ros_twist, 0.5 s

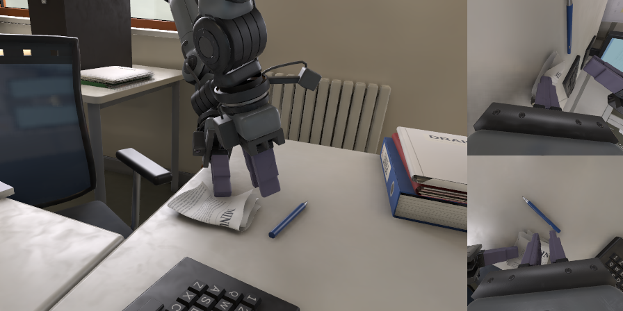R 577 -91 74, 28 18 -94, 50 -87 -1, 20. L 503 -20 16, 30 -78 -56, 20 -52 83, 0. Base. Camera 599 -557 291, -14 92 -36, 98 18 7

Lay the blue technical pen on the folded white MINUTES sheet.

right_twist: {linear: {x: 0.077, y: 0.075, z: -0.013}, angular: {x: 0.21, y: -0.21, z: 0.75}}
right_gripper: {position: 0.023}
left_twist: {linear: {x: 0.000, y: 0.000, z: 0.000}, angular: {x: 0.00, y: 0.00, z: 0.00}}
left_gripper: {position: 0.000}
cmd_vel: {linear: {x: 0.000, y: 0.000}, angular: {z: 0.000}}
